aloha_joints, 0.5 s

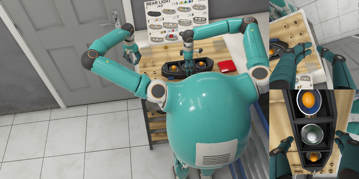R joints 106 35 -81 105 96 -83 -89, 386 15 954, 0 -1 -100, -100 -1 0, 116, tips 0 -67 146, 12 66 147, -12 66 147. L joints 140 92 -124 116 -67 79 109, 391 340 1042, -2 0 -100, 34 94 0, 13, tips 0 15 146, 12 -14 147, -12 -15 147. Torso joints 467. Base. Camera -637 251 2099, 61 7 -79, -5 -99 -12
[2.441, 1.614, -2.173, 2.019, -1.175, 1.371, 1.906, 0.10, 0.000, 0.015, 0.146, 0.012, -0.014, 0.147, -0.012, -0.015, 0.147, 1.856, 0.617, -1.417, 1.831, 1.681, -1.444, -1.559, 0.92, 0.000, -0.067, 0.146, 0.012, 0.066, 0.147, -0.012, 0.066, 0.147, 0.467, 0.000, 0.000, 0.000]

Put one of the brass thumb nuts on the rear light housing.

[2.440, 1.614, -2.173, 2.018, -1.175, 1.370, 1.906, 0.10, 0.000, 0.015, 0.146, 0.012, -0.013, 0.146, -0.012, -0.014, 0.147, 1.903, 0.636, -1.377, 1.825, 1.741, -1.487, -1.571, 0.92, 0.000, -0.068, 0.146, 0.012, 0.066, 0.147, -0.012, 0.066, 0.147, 0.467, 0.000, 0.000, 0.000]
